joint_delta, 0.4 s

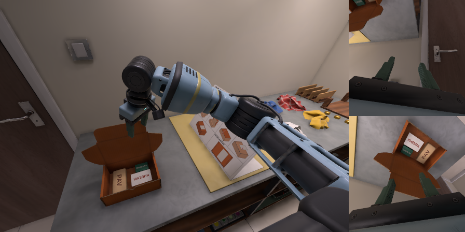R joints 104 16 -67 87 75 -98 24, 544 -24 1092, 21 16 -97, -68 73 -3, 58. L joints 99 51 -35 89 76 -98 3, 586 361 1250, 58 -26 -77, 43 90 1, 58. Torso joints 464. Base. Head -19 35. Camera 160 -29 1398, 77 -27 -58, -33 -94 0

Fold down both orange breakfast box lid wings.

R504563527474594459147494 L368497527511640538231494 B500500500
